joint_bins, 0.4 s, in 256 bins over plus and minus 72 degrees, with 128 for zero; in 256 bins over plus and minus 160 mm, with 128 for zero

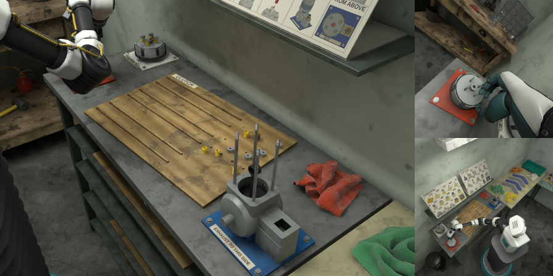R joints 17 40 91 52 -73 -19, 509 -424 119, 0 0 -100, 94 34 0, 22, tips 15 28 124, 24 66 125, 6 65 125, -10 40 66, -22 39 60. Torso joints 449. Base. Camera -859 -412 759, 76 -23 -61, -29 -96 0

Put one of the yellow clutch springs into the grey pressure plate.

127 129 129 129 129 128 59 128 128 128 128 128 128 128 128 128 128 128 128 128 128 128 128 119 121 122
